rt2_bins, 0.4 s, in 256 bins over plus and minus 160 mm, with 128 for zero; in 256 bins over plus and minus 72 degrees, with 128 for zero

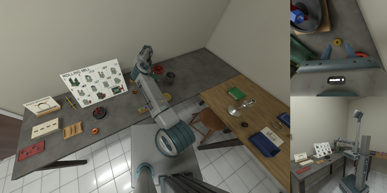R 752 69 860, 0 0 -100, 98 -18 0, 46. Base. Camera -7 145 1565, 53 -4 -85, -8 -100 0

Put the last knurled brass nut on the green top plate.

0 127 128 123 128 128 129 148 128 128 128
